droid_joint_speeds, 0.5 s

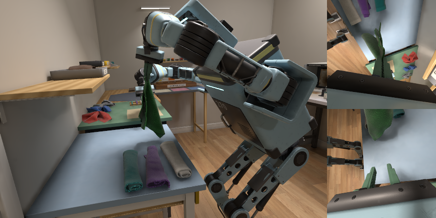R joints 138 72 -102 109 -54 73 -61, 462 -280 906, -5 57 -82, 100 6 -2, 32. L joints 150 10 -80 87 109 -87 -39, 477 -63 1093, 17 -28 -94, 84 -46 29, 3. Torso joints 310. Base. Camera 571 801 1162, -18 -95 -25, -98 20 -5

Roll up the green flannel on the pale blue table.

[-0.08, -0.01, 0.05, -0.10, 0.22, 0.00, -0.19, 0.71, -0.05, -0.01, 0.07, 0.01, -0.05, -0.06, -0.52, 1.00, 0.000, 0.000, 0.000, 0.000]
